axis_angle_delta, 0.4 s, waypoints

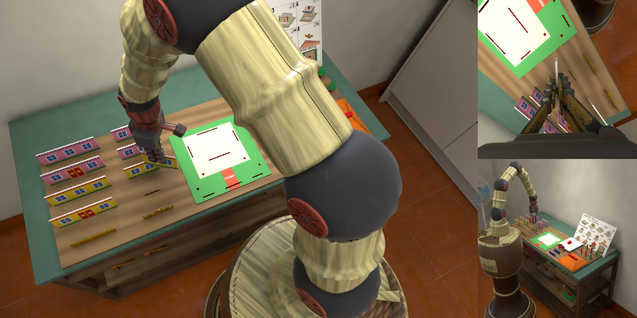R 546 -42 163, 0 1 -100, -52 86 1, 3. Base. Camera 120 173 984, 27 -39 -88, -76 -65 6

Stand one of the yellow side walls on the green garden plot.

position: 0.4 -6.8 -0.2; rotation: -0.02 0.01 -1.00 29.8; gripper: 0.1
base: 0.1 0.1 0.0
